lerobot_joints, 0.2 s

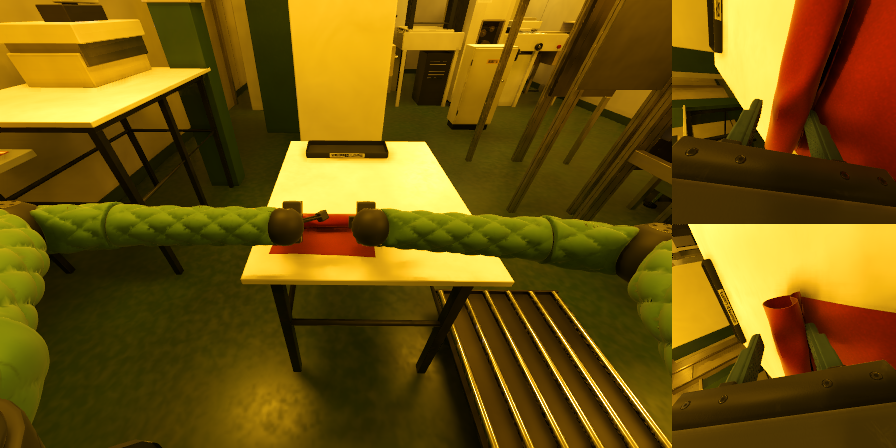R joints 77 29 -94 118 -161 79 -3, 762 60 38, 81 16 -56, -55 -11 -83, 53. L joints 72 58 -90 130 16 -82 1, 726 252 38, 81 16 -56, -55 -10 -83, 53. Torso joints 505. Base. Camera 144 19 534, 75 15 -64, 19 -98 0
{"right_j1.pos": 77.2, "right_j2.pos": 28.9, "right_j3.pos": -94.4, "right_j4.pos": 117.9, "right_j5.pos": -161.5, "right_j6.pos": 78.7, "right_j7.pos": -2.8, "right_grip.pos": 48, "left_j1.pos": 71.9, "left_j2.pos": 58.1, "left_j3.pos": -89.8, "left_j4.pos": 130.4, "left_j5.pos": 15.9, "left_j6.pos": -82.1, "left_j7.pos": 1.1, "left_grip.pos": 48, "t1.pos": 505.5, "forward.pos": 0.0, "left.pos": 0.0, "turn_left.pos": 0.0}

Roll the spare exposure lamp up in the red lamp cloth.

{"right_j1.pos": 77.1, "right_j2.pos": 28.9, "right_j3.pos": -94.5, "right_j4.pos": 117.7, "right_j5.pos": -161.6, "right_j6.pos": 78.6, "right_j7.pos": -2.7, "right_grip.pos": 49, "left_j1.pos": 71.7, "left_j2.pos": 58.2, "left_j3.pos": -89.9, "left_j4.pos": 130.3, "left_j5.pos": 15.9, "left_j6.pos": -81.9, "left_j7.pos": 1.1, "left_grip.pos": 49, "t1.pos": 504.6, "forward.pos": -0.1, "left.pos": 0.0, "turn_left.pos": 0.0}
